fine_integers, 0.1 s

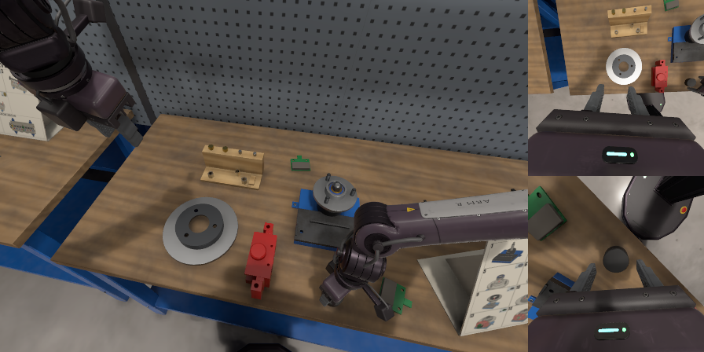R 305 -181 58, 0 0 -100, -59 81 0, 74. L 440 233 454, 30 0 -96, -33 -94 -10, 43. Base. Head 0 50. Camera 132 0 720, 64 0 -77, 0 -100 0
30454,-18124,5763,-9650,29871,23,7410,43992,23313,45445,-30072,5350,-4546,4295,0,0,0,-6,8788

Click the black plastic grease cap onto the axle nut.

30450,-18117,3613,-9648,29862,60,7410,44007,23294,45446,-30077,5350,-4548,4294,-3,-15,-2,-1,8789
